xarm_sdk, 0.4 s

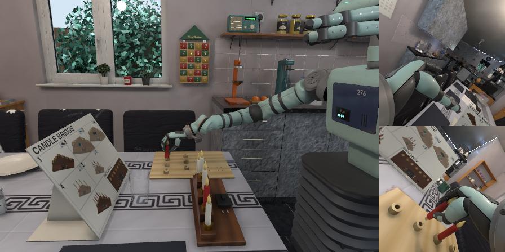R 686 -313 87, 42 -3 -91, 91 -6 42, 11, tips 13 28 104, 20 51 105, 5 51 104. L 457 356 504, 85 -51 -15, -52 -85 -4, 81, tips 13 10 103, 18 -89 104, 3 -89 105. Base. Camera 637 672 464, -5 -96 -26, -100 5 2
right.set_servo_cartesian([686.0, -313.0, 86.8, 155.4, -0.1, 86.3])
right.set_gripper_position(113)
right.move_thumb(12.9, 27.7, 103.7)
right.move_index(19.6, 51.2, 104.6)
right.move_middle(4.6, 50.7, 104.5)
left.set_servo_cartesian([457.3, 355.8, 504.1, -164.9, -81.1, -46.1])
left.set_gripper_position(850)
left.move_thumb(12.7, 10.3, 103.3)
left.move_index(17.8, -89.0, 104.3)
left.move_middle(3.4, -89.5, 105.3)
base.move(0.0, 0.0, 0.0)

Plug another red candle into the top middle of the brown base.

right.set_servo_cartesian([672.5, -284.9, 151.8, 154.4, 0.1, 88.6])
right.set_gripper_position(0)
right.move_thumb(13.7, 35.3, 101.4)
right.move_index(19.1, 47.9, 103.5)
right.move_middle(5.1, 48.1, 103.4)
left.set_servo_cartesian([457.1, 355.7, 504.3, -164.9, -81.1, -46.1])
